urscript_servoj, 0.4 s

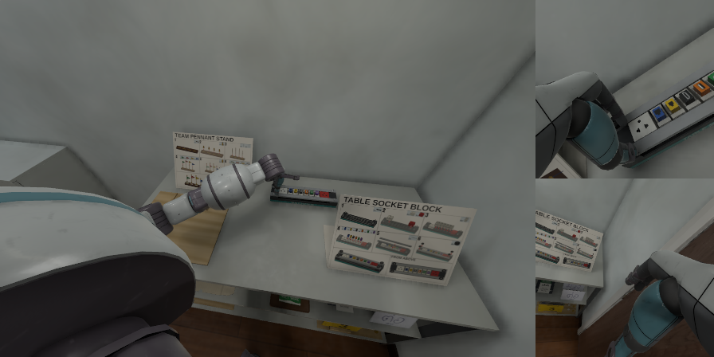R joints -56 51 129 138 117 -101 15, 153 -499 588, 0 0 -100, 100 0 0, 119, tips 21 -14 152, 30 130 154, 6 130 154. L joints 30 44 -26 109 18 -82 57, 654 347 74, -2 -1 -100, -90 -43 2, 18, tips 21 -32 153, 23 -87 155, 9 -55 93. Torso joints 548. Base. Head 34 44. Camera 125 46 731, 59 40 -70, 56 -83 0
servoj([-0.9823, 0.8929, 2.2570, 2.4129, 2.0437, -1.7577, 0.2650]) # right
rq_move(0) # right
set_thumb([0.021, -0.014, 0.152]) # right
set_index([0.030, 0.130, 0.154]) # right
set_middle([0.006, 0.130, 0.154]) # right
servoj([0.5161, 0.7647, -0.4603, 1.9007, 0.3117, -1.4389, 0.9939]) # left
rq_move(215) # left
set_thumb([0.021, -0.032, 0.153]) # left
set_index([0.023, -0.087, 0.155]) # left
set_middle([0.009, -0.055, 0.093]) # left
set_torso([0.548])
set_base([0.000, 0.000, 0.0000])
set_head([0.5981, 0.7717])

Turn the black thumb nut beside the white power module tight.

servoj([-0.9834, 0.8947, 2.2512, 2.4098, 2.0389, -1.7550, 0.2629]) # right
set_middle([0.006, 0.130, 0.155]) # right
servoj([0.4854, 0.8245, -0.4232, 1.8895, 0.3619, -1.3937, 0.9762]) # left
rq_move(219) # left
set_index([0.023, -0.084, 0.155]) # left
set_middle([0.009, -0.055, 0.092]) # left
set_base([0.000, 0.000, 0.0005])
